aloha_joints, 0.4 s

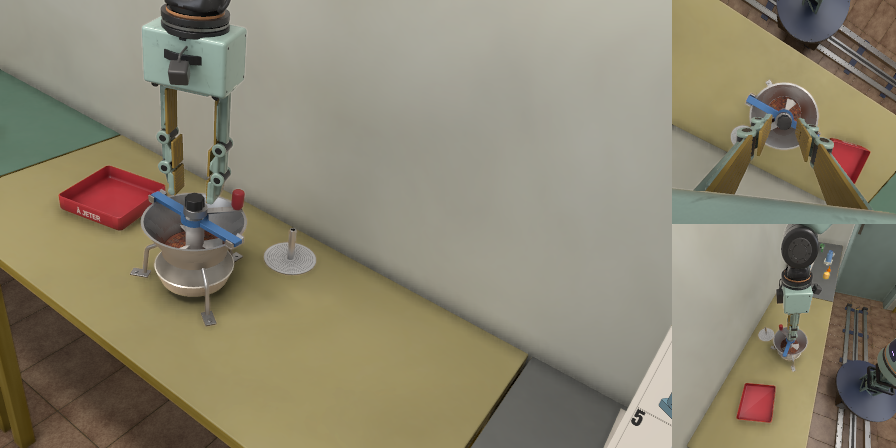R joints -14 36 121 1 23 -9, 652 157 205, 0 0 -100, -39 92 0, 49. Torso joints 166. Camera 71 -470 714, 71 44 -55, 59 -80 12
[-0.245, 0.625, 2.113, 0.009, 0.407, -0.162, 0.28, 0.166]

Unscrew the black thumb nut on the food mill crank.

[-0.245, 0.635, 2.117, 0.009, 0.392, -0.162, 0.28, 0.166]
